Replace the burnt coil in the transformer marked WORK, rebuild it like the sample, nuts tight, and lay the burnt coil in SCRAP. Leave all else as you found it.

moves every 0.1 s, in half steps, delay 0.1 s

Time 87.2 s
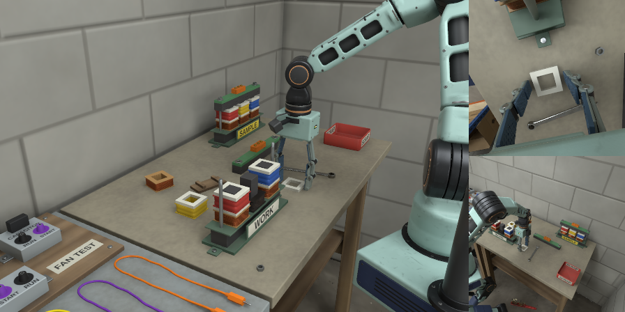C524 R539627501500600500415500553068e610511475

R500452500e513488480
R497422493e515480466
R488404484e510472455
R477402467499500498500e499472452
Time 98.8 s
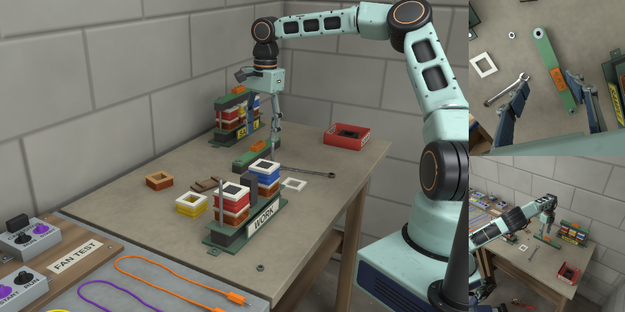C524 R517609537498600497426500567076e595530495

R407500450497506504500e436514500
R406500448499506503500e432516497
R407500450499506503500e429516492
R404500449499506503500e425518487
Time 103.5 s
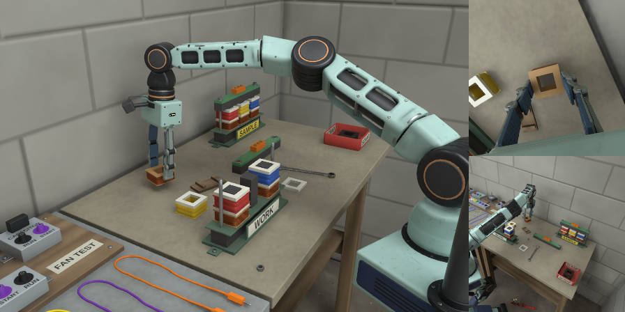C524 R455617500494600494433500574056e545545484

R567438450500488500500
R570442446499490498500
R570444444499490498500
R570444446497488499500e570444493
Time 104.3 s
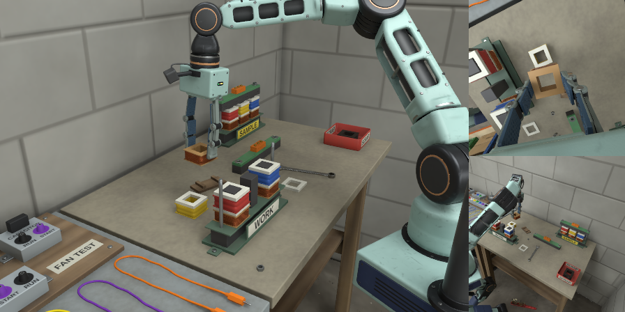C524 R485593477494600494422499563056e577517480

R575466444499488498500
R579478437499488498500e570462470
R579492437497488499500
R571506445496490497500
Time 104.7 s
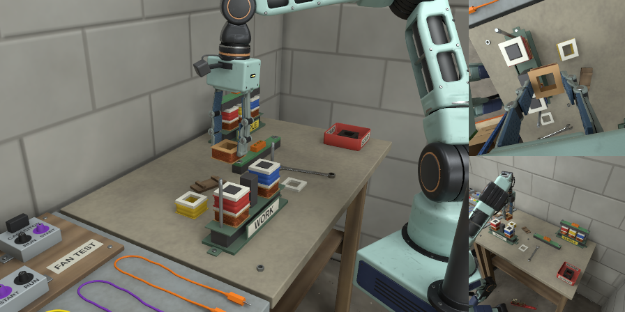C524 R501588464494600494417499556056e593509473

R547522464
R523532482499498498500
R506522495
hold
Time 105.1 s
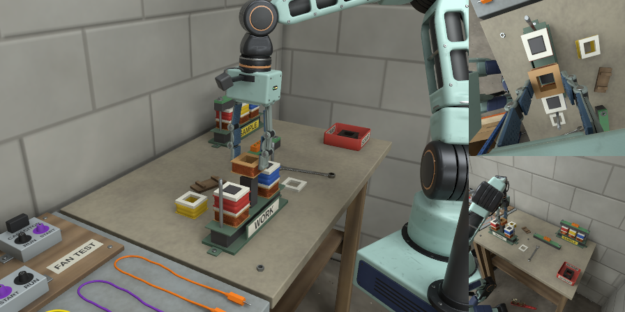C524 R508593459496600493416500554056e597507471

R500498500
hold
hold
R500504500
R500512500500498500500
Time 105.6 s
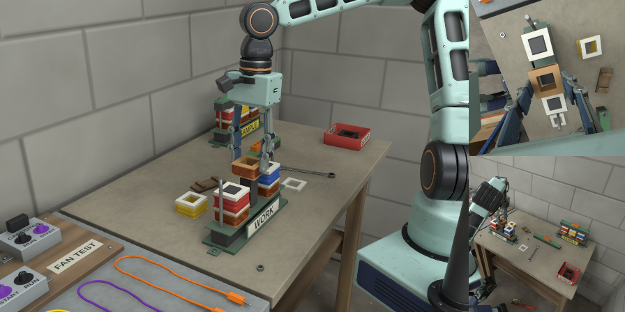C524 R508594459496600493416500554056e597507471

R500516500
R500516500
R500524500
R500534500
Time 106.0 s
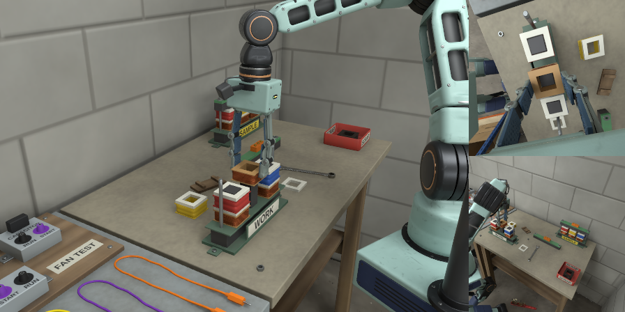C524 R508599459496600493415500553056e596508472

R500546500
R500550500
R498546501
R500538500
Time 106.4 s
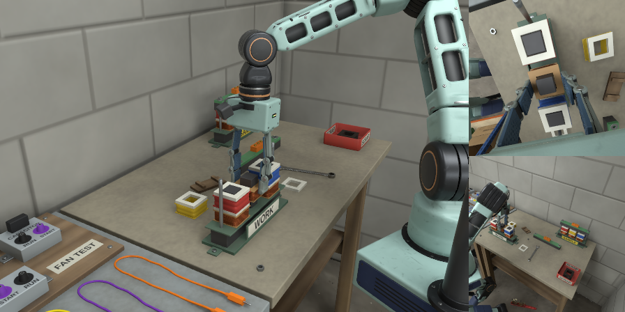C524 R508609459496600493415501553056e593510475

R500528500
R500518500
hold
R500504500
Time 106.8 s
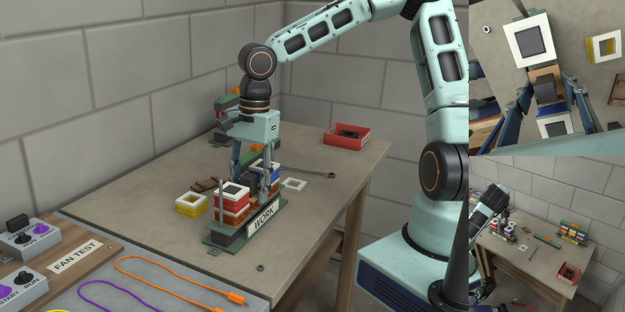C524 R508613459496600493415500553056e592511476

hold
hold
R500498500
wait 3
R500500500500500500514
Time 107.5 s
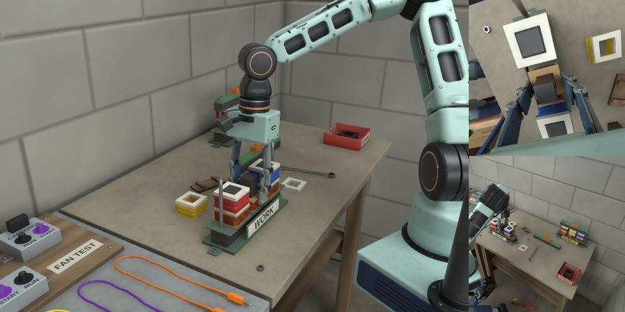C524 R508613459496600493415500553056e592511475

hold
hold
hold
R500490500
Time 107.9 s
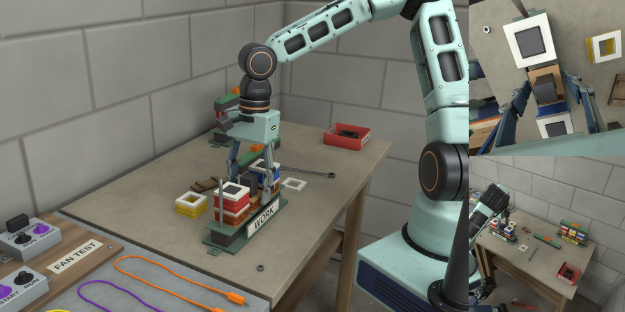C524 R508613459496600493415500553070e592511476

R500464500
R503436501
R506412504
R516414519500500500504
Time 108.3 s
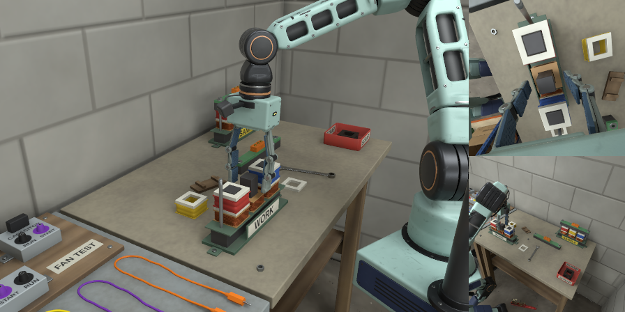C524 R508600459495600493415500553070e596508472

R538446551501500497500
R556480579503500496500e553508512
R563500589505500496500e555514518
R565510588505500496500
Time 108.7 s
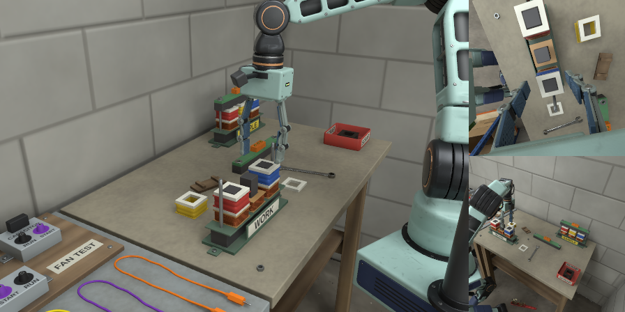C524 R517593471496600494415500553074e604508472

R563520585505500496500
R564530587505500496500
R560540582505500497500
R553554572505500497500
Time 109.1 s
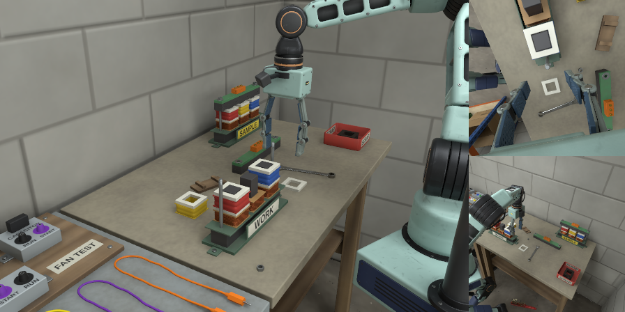C524 R531598490498600497415500553074e615512475

R540574556505500497500
R527580538
R514570520e499522525
R503548507e494516521
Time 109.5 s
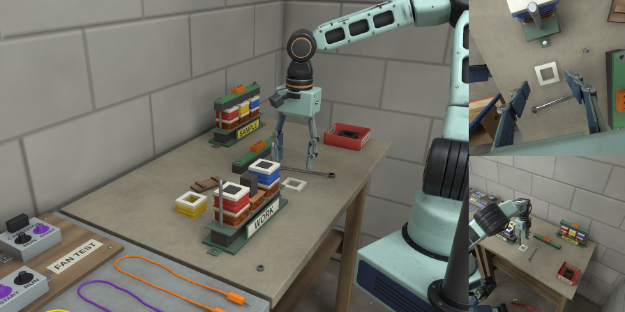C524 R539614501500600499415500553074e620516479

R500522500e495506507
Re497500499
hold
hold
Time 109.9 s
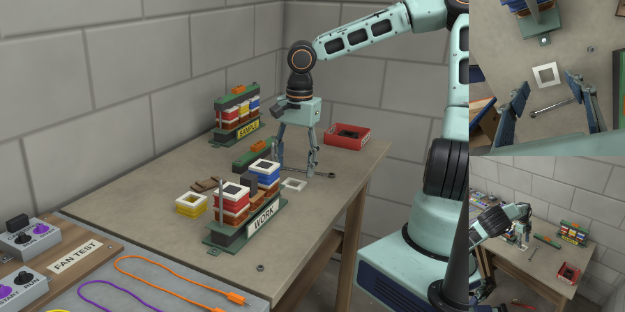C524 R539618501500600500415500553074e620518482

R500524500500502500494
R500546500
R498546501
R499528498
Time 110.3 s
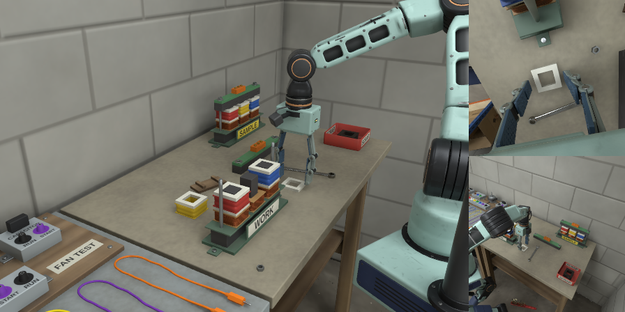C524 R539625501500600499416500554068e618520483

R499512498
R500504500
hold
R500500500500500500481
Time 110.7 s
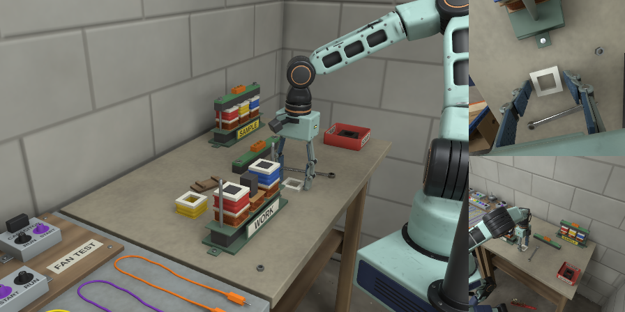C524 R539627501500600500416500554068e617521485

hold
hold
hold
hold
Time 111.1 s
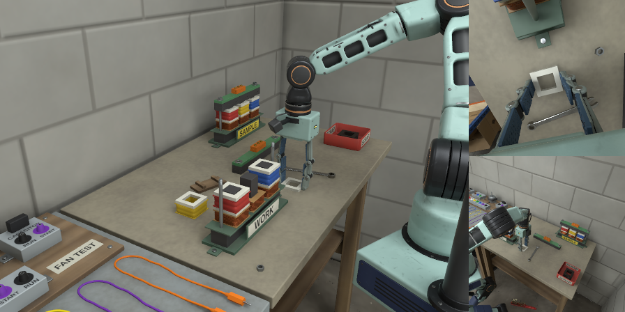C524 R539627501500600500416500554053e617521485

hold
R500500500500500500495
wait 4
R500468500
R500434500e514482478
R501408497e516478470
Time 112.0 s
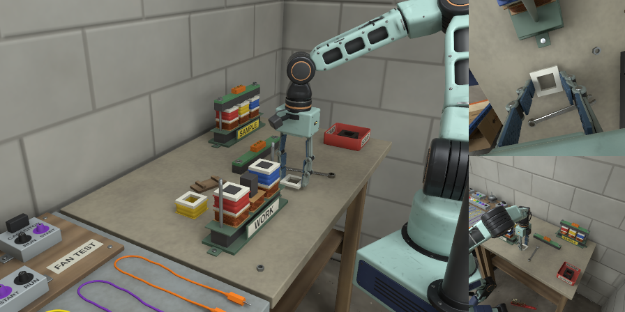C524 R539620501500600500416500554053e619518482

R497398495e512474465
R490392485e503474465
R482394476e493474468
R472404460e482474471
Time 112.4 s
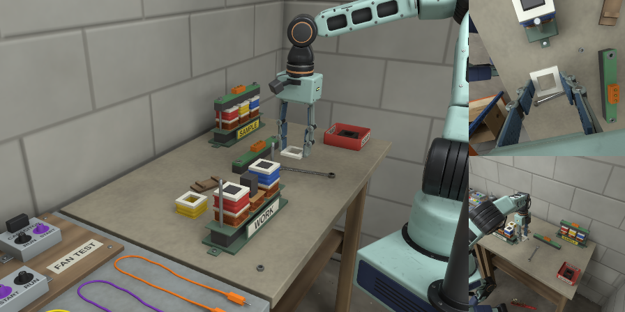C524 R537598498499600500416499554053e621513475

R464410449
R453428436
R444444425
R438468417
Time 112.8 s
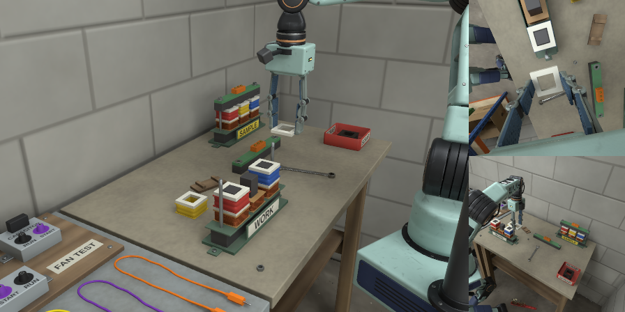C524 R529583487500600500416500554053e616508470

R436484413
R434500410
R439514416
R447542428
